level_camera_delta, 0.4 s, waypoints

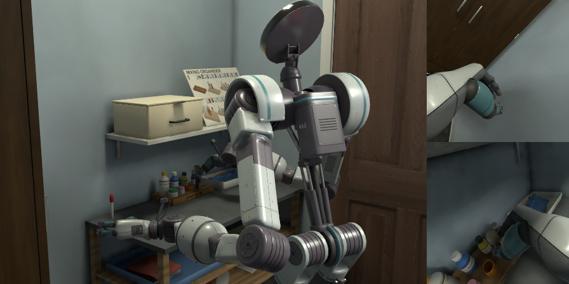R -73 606 2339, -75 65 9, 16 5 99, 5, tips 21 38 153, 24 71 155, 9 55 79. L -380 620 1647, -77 18 62, 64 9 77, 22, tips 21 -37 154, 30 -80 155, 6 -79 155. Base. Camera 718, 0 19 98, 100 0 0

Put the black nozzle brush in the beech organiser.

R500503500500500500495t501510498i502492497m500500500 L500500500499500500501t500500500i500500500m500501500
